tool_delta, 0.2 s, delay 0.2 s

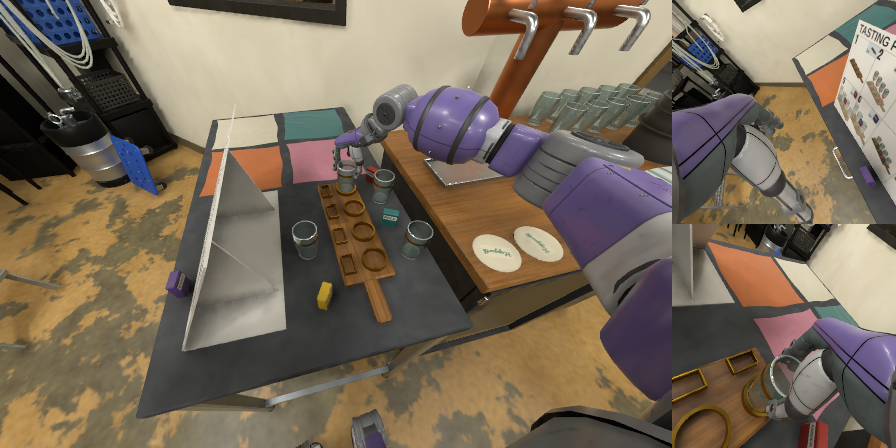R 32 385 521, 0 100 -1, -71 0 70, 51, tips 15 17 124, 23 87 129, 6 81 125, -10 43 55. L -408 143 168, 0 100 0, 34 0 -94, 96, tips 15 12 123, 21 -106 124, 4 -106 125, -13 -107 122. Base. Head -20 50. Camera 1326, 0 77 64, 100 0 0

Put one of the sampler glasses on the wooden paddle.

R500500501500500500498t500500500i500501500m500500500r500500500 L500500500 B500500500 E500499
